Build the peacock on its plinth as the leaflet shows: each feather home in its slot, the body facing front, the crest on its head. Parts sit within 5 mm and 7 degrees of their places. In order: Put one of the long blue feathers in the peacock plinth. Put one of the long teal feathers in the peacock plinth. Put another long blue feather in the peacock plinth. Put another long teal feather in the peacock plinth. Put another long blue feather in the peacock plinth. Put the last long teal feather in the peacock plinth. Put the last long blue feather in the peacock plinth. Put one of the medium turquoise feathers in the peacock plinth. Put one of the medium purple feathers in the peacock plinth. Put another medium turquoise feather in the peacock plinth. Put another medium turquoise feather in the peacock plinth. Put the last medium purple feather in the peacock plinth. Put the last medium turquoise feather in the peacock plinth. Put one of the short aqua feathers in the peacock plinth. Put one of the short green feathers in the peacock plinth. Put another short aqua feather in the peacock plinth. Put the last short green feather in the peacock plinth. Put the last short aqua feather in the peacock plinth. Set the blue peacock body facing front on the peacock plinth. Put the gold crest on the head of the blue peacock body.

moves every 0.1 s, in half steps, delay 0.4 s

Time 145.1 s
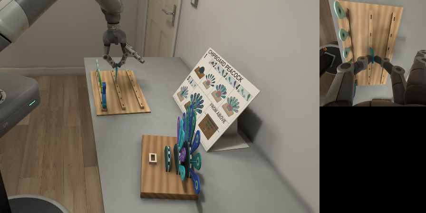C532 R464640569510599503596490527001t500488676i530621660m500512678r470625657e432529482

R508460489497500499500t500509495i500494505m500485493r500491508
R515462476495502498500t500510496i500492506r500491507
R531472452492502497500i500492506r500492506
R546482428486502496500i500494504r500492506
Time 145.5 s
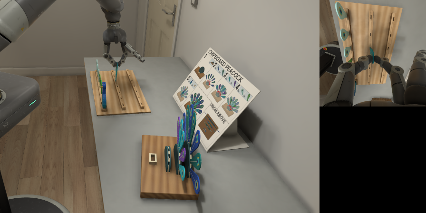C532 R464636569510599503596490527000t500489676i530619662m500510678r470623659e431527480

R556492417478502493500i500495503r500492505
R556500414476502492500i500496503r500492505
R556504414473502492500i500495503r500496503
R557504411469502489500i500495503r500494503
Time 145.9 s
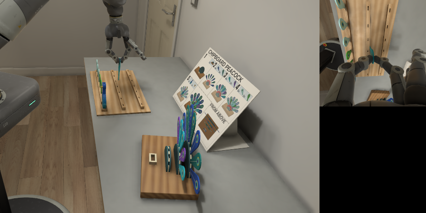C532 R471630559512599496596489526000t500489676i530611668m500510678r470612667e431522476

R556508414469502489500i500499501r500496502
R555510415467504488500i500498501r500501499
R555510412467504488500
R556510414467504488500i500499500
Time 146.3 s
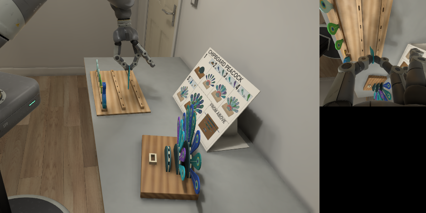C532 R484630539518596477596488527000t500489676i530605672m500510678r470607671e431522475

R556512414464504487500i500499500
R556512414464502487500i500498501e515532519
R555514412467502488500i500496502
R557514411468504490500
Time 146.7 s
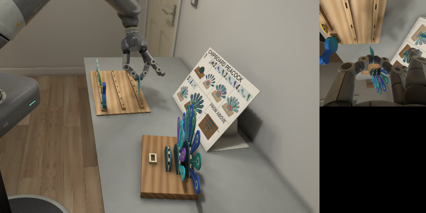C532 R496632519525586455595487527000t500489676i530603673m500510678r470602674e432525477

R557514411469504489500
R556516414471502488500i500497501
R555514412475500491500
R554514413477500492500
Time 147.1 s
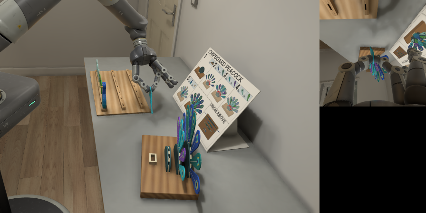C532 R509634499529569434595486528000t500489676i530600674m500510678r470603674e436532481

R546514424481502494500i500497501
R537514438486502496500
R524512456494500497500
R513510468496498497500
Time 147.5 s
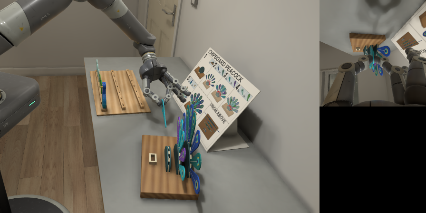C532 R521637479533553422594485529000t500489676i530597675m500510678r470603674e441538482

R505504484
hold
hold
R500500500
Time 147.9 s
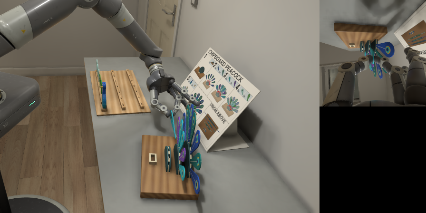C532 R527639468533547418594485530000t500489676i530595676m500510678r470603674e444542481

hold
R498502496
R496504493
R497506490
R499506489
R499506489
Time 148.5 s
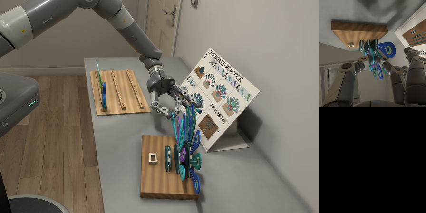C532 R528640468534547418594485530000t500489676i530595676m500510678r470603674e444542481

R499504489
R500504491502498499500
R501504493
R501504493
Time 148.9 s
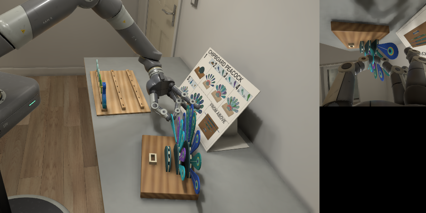C532 R527641466534547418594485530000t500489676i530595676m500510678r470603674e444541480

R504502495499496498500
R507502496500490496500
R508500498500486491500
R507500496501482488500
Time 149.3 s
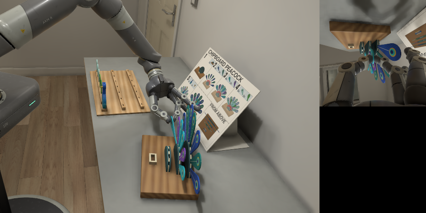C532 R527642464535547419594484531000t500489676i530595676m500510678r470603674e445541480

R507502496501480488500
R508504494501480488500
R507504492502484490500
R504504491502490495500
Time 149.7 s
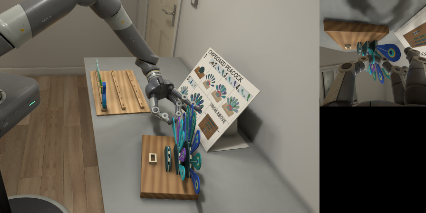C532 R529642463543545422590480538000t500489676i530595676m500510678r470603674e443538480

R504504491501492497500
R506506490499494498500
Rt500508497m500483492
R501502497
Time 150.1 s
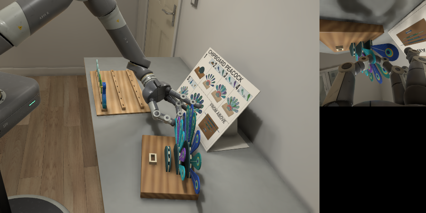C532 R531643462556542429583473549000t500490675i530595676m500512679r470603674e441535480

hold
hold
Rt500506497m500485493
R499500498t500503499m500493497r500502499
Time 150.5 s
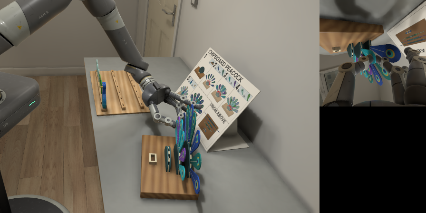C532 R531644461558541430581472551000t500490675i530595676m500512679r470603674e441535479

Rt500499500m500501500r500501500
R497500499t500498500m500502500
Rt500496500m500502500
R496498502t500495500m500503499r500499500
R498494510t500493500i500512494m500504499r500509494
R498488522i500520489m500502499r500514491
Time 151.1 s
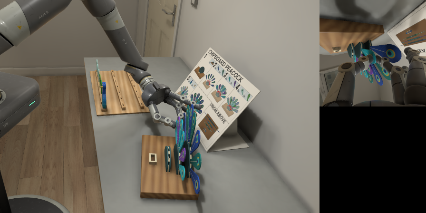C532 R531644460558541430581472551001t500490675i530595676m500514680r470603674e441535479

R492482531503500501500i500520488m500500499r500515490
R483476536506500503500t500498501i500517488r500510492
R473466539512500505500i500512491r500509492
R469460539515500508500i500509493
